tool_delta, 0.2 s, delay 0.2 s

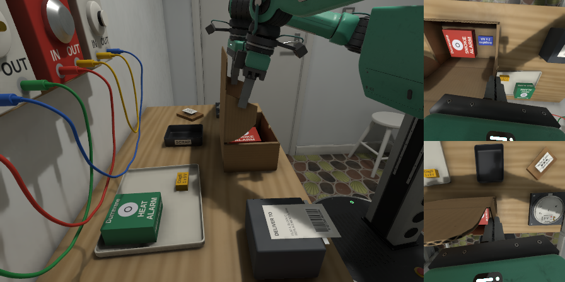R 65 199 768, -13 99 -2, -15 0 99, 2. L 70 198 553, -25 97 2, -11 -1 -99, 2. Base. Camera 1245, -2 48 88, 100 3 0

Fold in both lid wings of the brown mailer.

R470485512497530530498 L532485509493469471498 B500500500
